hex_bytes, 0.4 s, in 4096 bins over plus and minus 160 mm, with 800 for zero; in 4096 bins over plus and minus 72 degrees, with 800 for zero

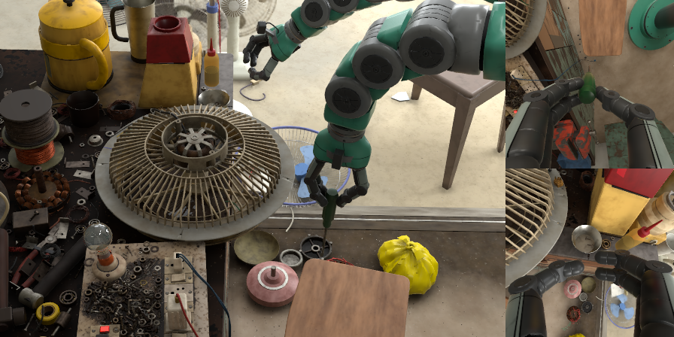R 17 1027 1483, -67 73 9, -15 -25 96, 12, tips 0 -15 129, 12 14 131, -12 14 131. L 162 891 906, -3 100 1, 95 3 -32, 12, tips 0 14 145, 12 -15 146, -12 -13 146. Camera 1163, 2 67 74, 100 -3 0

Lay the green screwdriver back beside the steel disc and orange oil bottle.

8008008008008008005D68005E28E3800A1C8DF800A268DF800800800800800800FF9800800800800800800800800800
